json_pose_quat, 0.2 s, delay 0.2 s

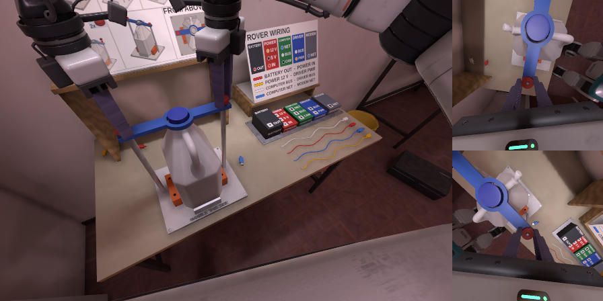R 526 -83 343, 0 0 -100, 80 -59 0, 30. L 462 159 344, 0 0 -100, -83 -55 0, 31. Base. Head -11 52. Camera 144 -15 613, 61 -12 -78, -20 -98 0
{"right": {"position": [0.526, -0.083, 0.343], "rotation": [0.000, -0.893, -0.451, -0.001], "gripper": 0.030}, "left": {"position": [0.462, 0.159, 0.344], "rotation": [0.000, 0.880, -0.474, 0.001], "gripper": 0.031}, "base": [0.000, 0.000, 0.000], "head": [-0.199, 0.901]}

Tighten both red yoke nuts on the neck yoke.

{"right": {"position": [0.526, -0.083, 0.344], "rotation": [0.000, -0.999, -0.040, -0.001], "gripper": 0.000}, "left": {"position": [0.462, 0.158, 0.345], "rotation": [0.000, 0.592, -0.806, 0.000], "gripper": 0.000}}
